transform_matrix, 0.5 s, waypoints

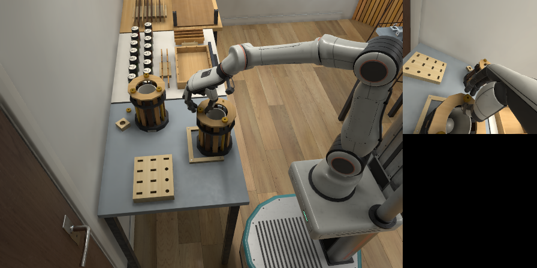R 518 -323 1055, 1 -1 -100, 94 -35 1, 31, tips 21 40 176, 34 92 178, 9 93 178, -14 57 94, -30 56 84. Base. Camera 618 544 1950, -8 -63 -77, -99 12 0
matrix: 0.353 0.936 0.011 0.518 0.936 -0.353 -0.007 -0.323 -0.002 0.012 -1.000 1.055; gripper: 0.031; thumb: 0.021 0.040 0.176; index: 0.034 0.092 0.178; middle: 0.009 0.093 0.178; ring: -0.014 0.057 0.094; little: -0.030 0.056 0.084
base: 0.000 0.000 0.000

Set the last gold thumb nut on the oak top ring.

matrix: 0.353 0.936 0.011 0.517 0.936 -0.353 -0.007 -0.323 -0.002 0.013 -1.000 1.098; thumb: 0.021 0.039 0.176; index: 0.033 0.093 0.178; middle: 0.009 0.094 0.178; ring: -0.014 0.057 0.093
